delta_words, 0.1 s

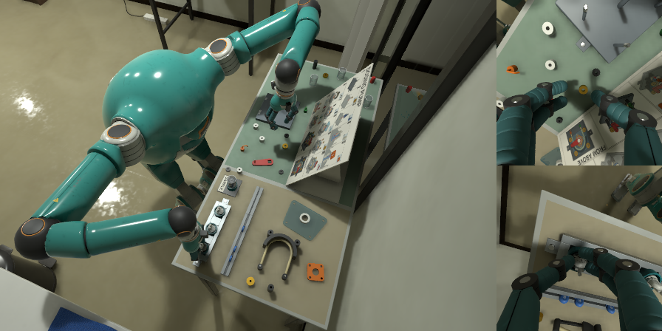R -157 916 257, 2 100 3, -2 -3 100, 8, tips 0 -14 146, 12 7 146, -12 15 147. L 114 853 686, 0 100 0, 94 0 35, 30, tips 0 24 145, 12 -23 147, -12 -23 147. Base. Camera 965, 0 86 51, 100 0 0

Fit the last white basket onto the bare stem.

R up 1 open 2t500498500i500502500m500502500 L right 0 open 1t500500500i500500500m500500500 B500500500
